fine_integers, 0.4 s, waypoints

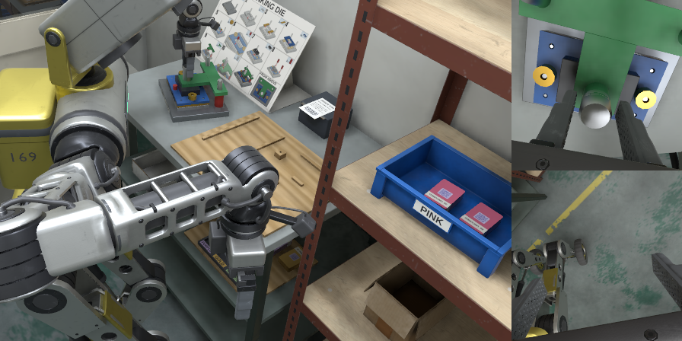R 275 -375 317, 0 0 -100, 0 -100 0, 110. L 273 587 115, -1 1 -100, 17 -99 -1, 42. Base. Camera 153 -895 985, 19 74 -65, 98 -16 10
27526,-37537,31659,31414,3,-2,11000,27316,58707,11533,-31188,-2637,90,4213,0,0,0

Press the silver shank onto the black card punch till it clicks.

27530,-37534,31648,31414,3,-1,11000,26966,58082,16767,-31184,-2639,101,4513,-2,1,3
